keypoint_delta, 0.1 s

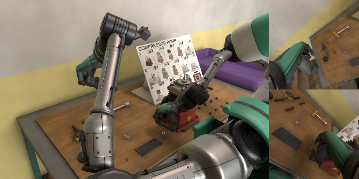R 121 538 709, -2 100 1, -71 -2 71, 12, tips 17 28 107, 18 65 108, 6 43 74, -10 40 66, -21 39 59. L -97 294 553, 0 100 0, 70 0 -72, 7, tips 18 -31 106, 18 -63 107, 6 -43 74, -10 -40 66, -21 -39 59. Base. Camera 578, 0 46 89, 100 -1 0

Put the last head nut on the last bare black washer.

R500504500498501503504501497t499500500i500500500m500500500r500501499l500500500 L500500500503500497497500503t500500500i500501501m500500500r500500500l500500500 B500500500
